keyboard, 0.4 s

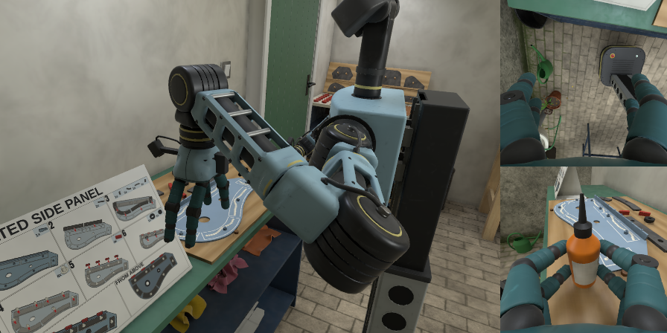R 118 544 1279, -66 25 -71, -74 -3 68, 29, tips 19 -23 130, 19 23 131, -19 23 131, -19 -23 131. L -72 320 535, 0 100 0, 35 0 94, 112, tips 19 66 131, 19 -66 131, -19 -66 131, -19 66 131. Base. Camera 1444, 2 38 92, 100 -5 0

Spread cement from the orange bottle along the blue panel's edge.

R> f16 k1 x15 index 1 1 -1 middle 1 -1 -1 ring 1 1 -1
